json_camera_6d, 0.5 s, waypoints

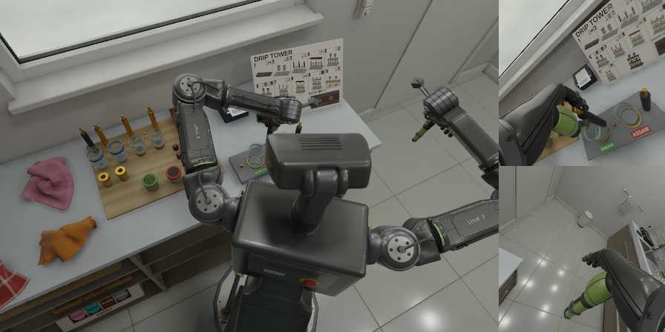R 582 -105 1030, -3 53 85, 93 -30 22, 96, tips 15 -12 123, 21 106 124, 4 106 125, -13 107 122, -28 104 102. L 77 -146 1158, -4 51 86, 46 77 -44, 14, tips 15 -30 125, 24 -60 126, 6 -59 125, -10 -43 56, -22 -42 51. Base. Camera 1941, 3 -52 -85
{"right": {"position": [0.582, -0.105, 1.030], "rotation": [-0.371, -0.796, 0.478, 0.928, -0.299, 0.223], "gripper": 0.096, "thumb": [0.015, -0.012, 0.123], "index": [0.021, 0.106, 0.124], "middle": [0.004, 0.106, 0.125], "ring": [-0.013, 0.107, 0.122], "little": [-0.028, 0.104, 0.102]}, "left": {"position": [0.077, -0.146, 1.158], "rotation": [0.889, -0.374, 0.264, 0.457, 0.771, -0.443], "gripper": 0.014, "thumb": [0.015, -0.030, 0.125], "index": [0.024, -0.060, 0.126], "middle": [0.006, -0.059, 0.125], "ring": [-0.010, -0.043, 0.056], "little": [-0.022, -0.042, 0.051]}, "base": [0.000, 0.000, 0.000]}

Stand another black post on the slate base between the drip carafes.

{"right": {"position": [0.582, -0.104, 1.030], "rotation": [-0.372, -0.796, 0.478, 0.928, -0.300, 0.222], "gripper": 0.096, "thumb": [0.015, -0.012, 0.123], "index": [0.021, 0.106, 0.124], "middle": [0.004, 0.106, 0.125], "ring": [-0.013, 0.107, 0.122], "little": [-0.028, 0.104, 0.102]}, "left": {"position": [0.086, -0.124, 1.204], "rotation": [0.896, -0.366, 0.251, 0.443, 0.778, -0.446], "gripper": 0.000, "thumb": [0.015, -0.047, 0.120], "index": [0.022, -0.050, 0.123], "middle": [0.006, -0.052, 0.122], "ring": [-0.010, -0.043, 0.056], "little": [-0.021, -0.042, 0.051]}, "base": [0.000, 0.000, 0.000]}
